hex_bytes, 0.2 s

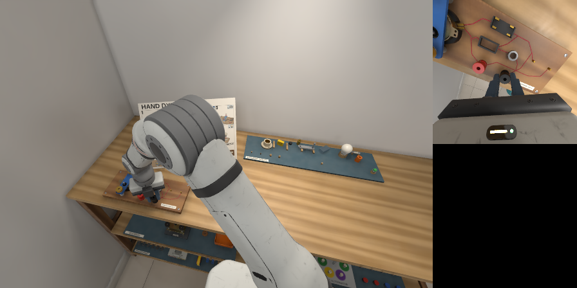R -243 684 391, 0 100 0, 96 0 30, 23. Base. Camera 730, 0 71 71, 100 0 0

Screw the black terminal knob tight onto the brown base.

8008008008007FED9CFEC800800800
